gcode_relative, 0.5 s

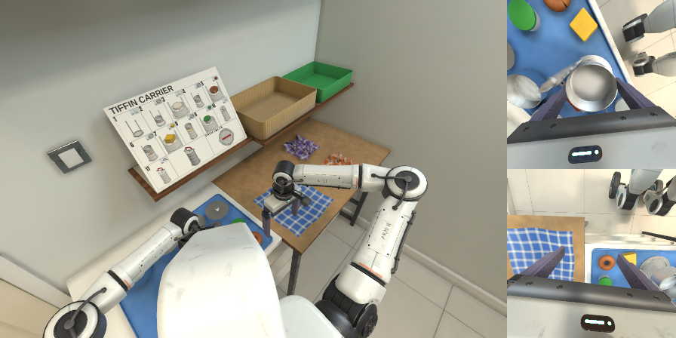R 379 -363 157, 0 0 -100, 0 100 0, 128. L 469 -64 96, 0 0 -100, -96 28 0, 112. Base. Camera 38 -4 900, 59 -43 -69, -62 -78 -5

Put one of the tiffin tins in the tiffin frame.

T2 G91 G1 X0.2 Y0.2 Z-36.3 A0.0 B0.0 C0.0 S106.4
